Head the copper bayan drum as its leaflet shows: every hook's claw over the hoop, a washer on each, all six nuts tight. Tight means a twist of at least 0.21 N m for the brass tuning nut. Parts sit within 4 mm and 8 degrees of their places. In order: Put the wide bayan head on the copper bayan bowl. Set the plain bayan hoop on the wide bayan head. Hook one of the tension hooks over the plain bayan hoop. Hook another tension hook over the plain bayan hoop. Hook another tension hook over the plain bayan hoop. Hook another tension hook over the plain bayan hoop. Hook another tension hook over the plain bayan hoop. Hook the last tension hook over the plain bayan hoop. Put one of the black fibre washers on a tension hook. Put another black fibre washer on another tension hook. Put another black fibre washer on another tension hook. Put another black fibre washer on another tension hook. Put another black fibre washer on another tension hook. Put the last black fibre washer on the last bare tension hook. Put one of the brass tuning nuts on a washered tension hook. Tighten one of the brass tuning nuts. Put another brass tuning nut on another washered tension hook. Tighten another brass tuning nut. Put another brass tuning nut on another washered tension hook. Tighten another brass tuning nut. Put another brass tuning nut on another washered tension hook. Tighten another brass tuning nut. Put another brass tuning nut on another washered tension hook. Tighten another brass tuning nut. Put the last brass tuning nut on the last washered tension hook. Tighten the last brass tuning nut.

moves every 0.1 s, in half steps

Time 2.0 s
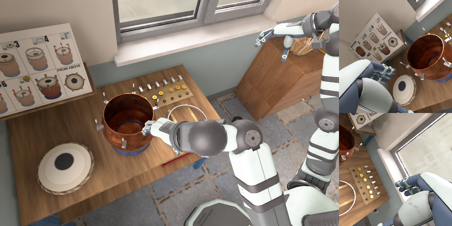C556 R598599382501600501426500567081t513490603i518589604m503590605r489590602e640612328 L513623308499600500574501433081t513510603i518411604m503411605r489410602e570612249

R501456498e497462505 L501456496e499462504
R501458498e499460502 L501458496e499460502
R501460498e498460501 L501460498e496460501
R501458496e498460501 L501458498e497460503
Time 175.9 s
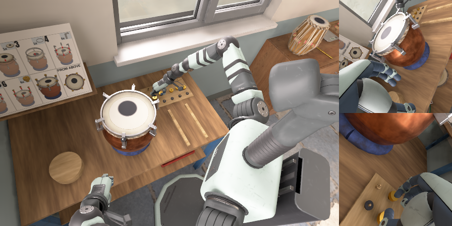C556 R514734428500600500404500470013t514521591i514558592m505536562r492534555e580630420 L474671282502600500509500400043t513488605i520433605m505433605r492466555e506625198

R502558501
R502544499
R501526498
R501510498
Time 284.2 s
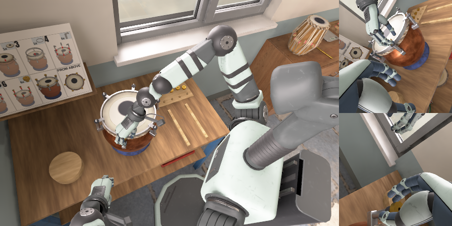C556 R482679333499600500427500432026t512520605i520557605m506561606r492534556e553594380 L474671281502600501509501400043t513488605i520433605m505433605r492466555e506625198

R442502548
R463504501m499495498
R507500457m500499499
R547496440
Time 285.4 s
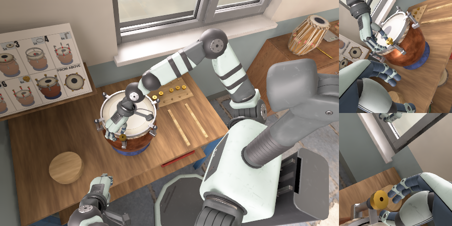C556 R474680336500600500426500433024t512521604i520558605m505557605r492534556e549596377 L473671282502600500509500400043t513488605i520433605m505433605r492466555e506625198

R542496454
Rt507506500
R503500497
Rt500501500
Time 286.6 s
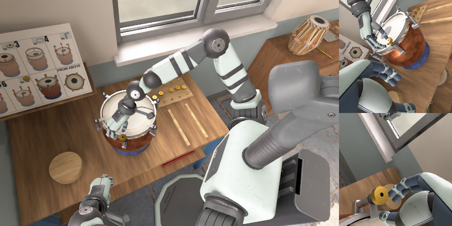C556 R473680338500600500426500432024t513521604i520558605m505558605r492534556e549597379 L474671282502600500509500400043t513488605i520433605m505433605r492466555e506625198

R545498441
R559496464
R549496498t507506500
R499498544t503503500
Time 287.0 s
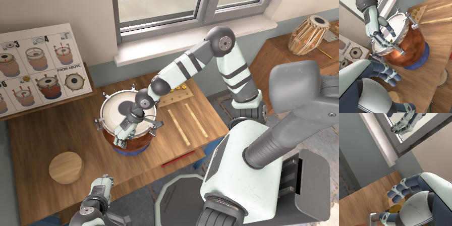C556 R483680331499600501426500433025t512520604i520558605m506558605r492534556e553593378 L474671281502600501509501400043t513488605i520433605m505433605r492466555e506625198

R454500568t501501500
R444502548
R464504503m499495499
R507500457
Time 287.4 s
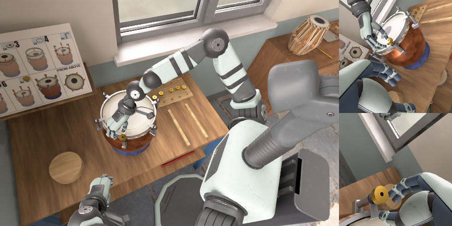C556 R473680338500600500426500432024t513521604i520558605m506558605r492534556e549597379 L473671282502600500509500400043t513488605i520433605m505433605r492466555e506625198

R544496439m499500500
R556496463
R547498498t506506500m500501500
R501500545
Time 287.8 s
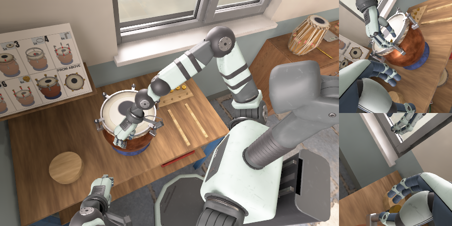C556 R483680331499600501426500433025t512520604i520558605m505558605r492534556e553593378 L474671281502600501509501400043t513488605i520433605m505433605r492466555e506625198

R456500569t500501500
R444502548m499496499
R461502502m499495499
R505498455
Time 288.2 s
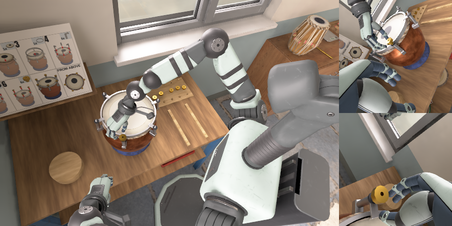C556 R473680338500600500426500432025t513521605i520558605m505558605r492534556e549597379 L474671282502600500509500400043t513488605i520433605m505433605r492466555e506625198

R547496440e507486486
R559496464
R549498498t507506500
R499500546
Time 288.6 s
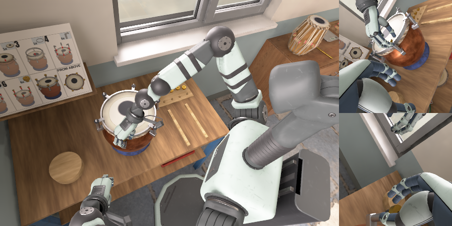C556 R483680331499600501426500433025t512520605i520558605m505557605r492534556e553594379 L474671281502600501509501400043t513488605i520433605m505433605r492466555e506625198

R454500568t501501500
R444502548
R463504501
R507500457
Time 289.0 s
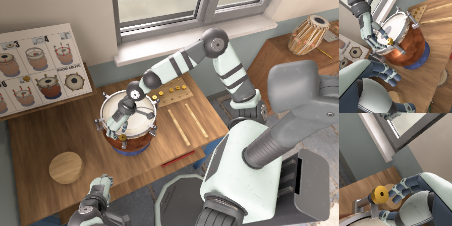C556 R473681338500600500426500432024t513521605i520558605m505558605r492534556e549597379 L473671282502600500509500400043t513488605i520433605m505433605r492466555e506625198

R546496438
R557496465
R547496498t506506500
R499498546
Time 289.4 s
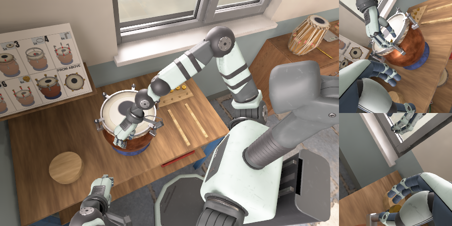C556 R483680331499600501426500433025t512520605i520558605m505557605r492534556e553593378 L474671281502600501509501400043t513488605i520433605m505433605r492466555e506625198

R457500571
R454502563
R482504534
hold
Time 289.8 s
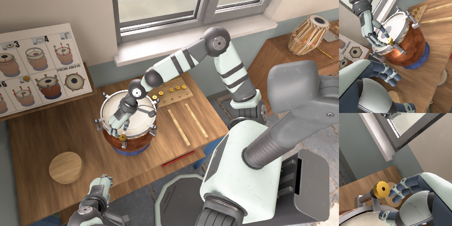C556 R475681342500600500426500433024t513521605i520558606m505558605r492534556e551597381 L473672282502600500509500400043t513488605i520433605m505433605r492466555e506625198

hold
R505496497500500500500
hold
R495500495
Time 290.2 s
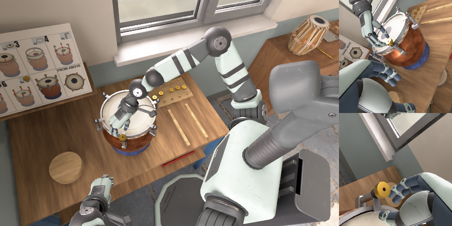C556 R476680341500600500426500433024t513521605i519558605m505557605r492534556e551597381 L474671281502600501509500400043t513488605i520433605m505433605r492466555e506625198

R484500479
R494498460
R529498443
R551498452
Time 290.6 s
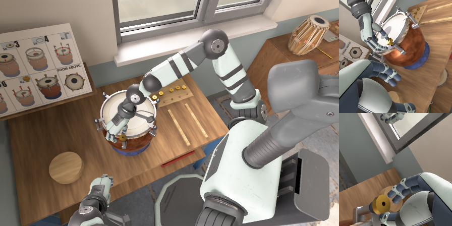C556 R476680334500600501426501433028t508517605i520558605m505557605r492534556e549596377 L474671281502600500509500400043t513488605i520433605m505433605r492466555e506625198

R557498481e521486511
R526498522t504506499e517500527
R476500560
R446502562
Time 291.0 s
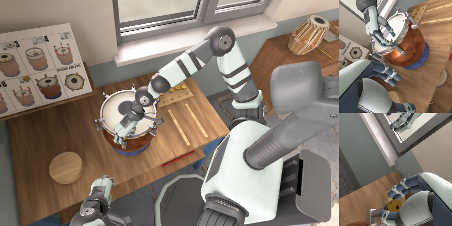C556 R478680337500600500427500432028t513522604i521562606m505561606r492534556e551597381 L474671280502600501509501400043t513488605i520433605m505433605r492466555e506625198

R451504525t500499500
R484502477i499494499m500498499
R529496443i500499500
R555494449
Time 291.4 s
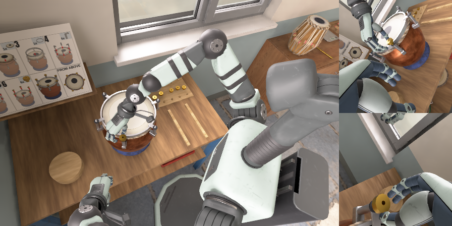C556 R475681334500600500426500433027t508518604i520557605m505557605r492534556e549596378 L473671282502600500509500400043t513488605i520433605m505433605r492466555e506625198

R559496479t505503500
R526498522t505506500
R475502562t501502500
R446502562
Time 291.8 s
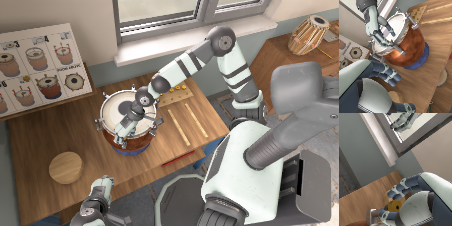C556 R480680335499600500427499432028t513521605i520558606m506564606r492534556e552595380 L474671280502600501509501400043t513488605i520433605m505433605r492466555e506625198

R451504525
R484502477i499494499m500498500
R529496443i500498499
R555496449
